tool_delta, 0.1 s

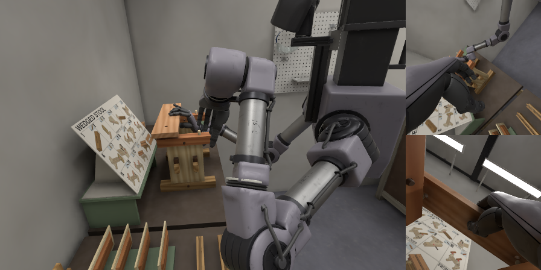R -162 331 943, -96 -15 -26, 18 -98 -12, 13, tips 19 46 121, 23 75 128, 5 72 129, -13 74 121, -39 100 104. L 18 242 538, -24 97 6, -14 3 -99, 57, tips 15 -11 124, 24 -82 126, 5 -82 126, -14 -83 121, -36 -83 109. Base. Camera 1416, -2 40 91, 100 5 0

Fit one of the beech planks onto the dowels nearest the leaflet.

R501497500499501499487t501522488i499489499m500491497r500500500l500502500 L500500500500500500501t500500500i500500500m500500500r500500500l500501500 B500500500
